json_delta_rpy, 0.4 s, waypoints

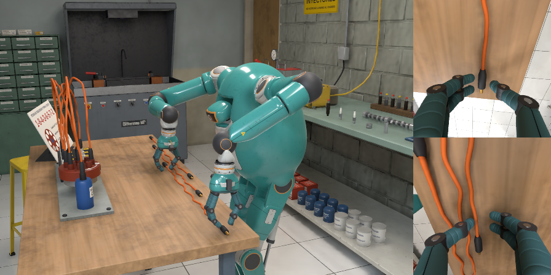R 374 -57 20, 6 -14 -99, 100 0 6, 25, tips 0 -22 145, 12 21 147, -12 21 146. L 361 561 36, 6 12 -99, -100 -1 -6, 26, tips 0 22 146, 12 -21 146, -12 -21 147. Base. Camera 813 1664 595, -33 -91 -25, -94 35 -1

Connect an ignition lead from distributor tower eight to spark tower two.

{"right": {"position": {"x": 10.7, "y": -50.4, "z": -1.5}, "rotation": {"roll": 0.3, "pitch": -0.2, "yaw": 0.0}, "thumb": {"thumb_x": 0.0, "thumb_y": 0.7, "thumb_z": 0.0}, "index": {"index_x": 0.0, "index_y": 0.5, "index_z": 0.0}, "middle": {"middle_x": 0.0, "middle_y": 0.1, "middle_z": -0.1}}, "left": {"position": {"x": -0.1, "y": 0.1, "z": -14.2}, "thumb": {"thumb_x": 0.0, "thumb_y": 0.1, "thumb_z": 0.0}, "index": {"index_x": 0.0, "index_y": -0.1, "index_z": -0.1}, "middle": {"middle_x": 0.0, "middle_y": -0.1, "middle_z": -0.1}}, "base": {"forward": 0.1, "left": 0.1, "turn_left": 0.0}}
